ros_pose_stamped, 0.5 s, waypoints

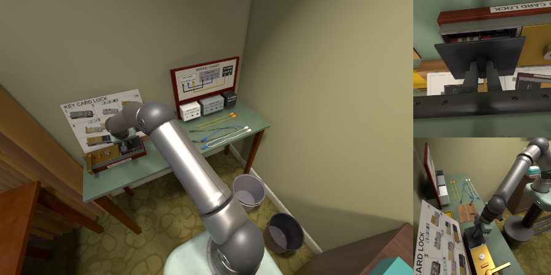R 737 224 879, 42 0 -91, 0 100 0, 12. Camera 4 112 1532, 62 -32 -72, -47 -88 0
pose: {position: {x: 0.7369, y: 0.2243, z: 0.8786}, orientation: {x: 0.002, y: 0.976, z: -0.001, w: 0.217}}
gripper: {position: 0.0124}

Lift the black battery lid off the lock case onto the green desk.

pose: {position: {x: 0.7370, y: 0.2243, z: 0.9294}, orientation: {x: 0.002, y: 0.976, z: -0.001, w: 0.217}}
gripper: {position: 0.0000}
